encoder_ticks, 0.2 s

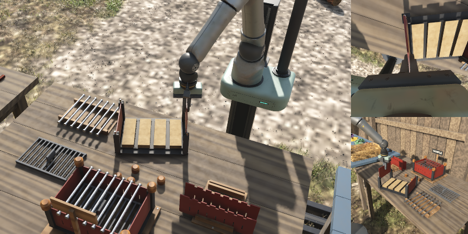R joints 7 18 -18 119 8 44 -52, 430 -164 178, 0 1 -100, 38 -93 -1, 3. Torso joints 582. Base. Camera 1513 185 1189, -69 -25 -68, -37 93 3
2132,2249,1846,3403,2140,2553,1452,3,582,0,0,2048

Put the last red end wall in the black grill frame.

2142,2279,1855,3417,2155,2511,1438,0,582,0,0,2048
